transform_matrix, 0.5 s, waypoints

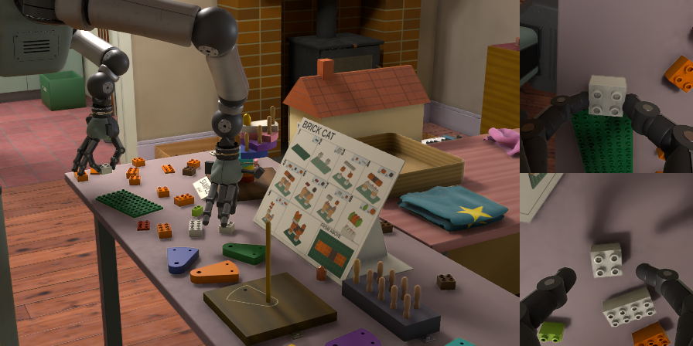R 457 -243 49, -3 -3 -100, -65 -75 4, 54, tips 0 -37 145, 23 103 129, 0 35 146, -23 103 129. L 260 191 77, -3 -2 -100, 99 13 -3, 25, tips 0 22 144, 23 -82 143, 0 -20 146, -23 -82 143. Base. Camera -237 -1872 757, 41 85 -32, 90 -44 -1
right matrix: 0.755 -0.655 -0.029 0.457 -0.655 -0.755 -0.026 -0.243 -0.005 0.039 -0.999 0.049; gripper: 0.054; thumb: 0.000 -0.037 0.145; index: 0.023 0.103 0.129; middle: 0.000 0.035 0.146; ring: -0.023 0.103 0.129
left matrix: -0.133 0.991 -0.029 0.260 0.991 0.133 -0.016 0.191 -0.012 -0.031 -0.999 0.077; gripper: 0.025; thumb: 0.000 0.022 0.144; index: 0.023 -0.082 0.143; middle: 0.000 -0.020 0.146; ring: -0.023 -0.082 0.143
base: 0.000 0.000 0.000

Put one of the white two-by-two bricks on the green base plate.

right matrix: 0.755 -0.655 -0.029 0.457 -0.655 -0.755 -0.026 -0.244 -0.005 0.038 -0.999 0.049
left matrix: -0.219 0.975 -0.036 0.284 0.976 0.218 -0.012 0.070 -0.004 -0.037 -0.999 0.080; gripper: 0.010; thumb: 0.000 -0.001 0.134; index: 0.023 -0.078 0.145; middle: 0.000 0.017 0.127; ring: -0.023 -0.078 0.145
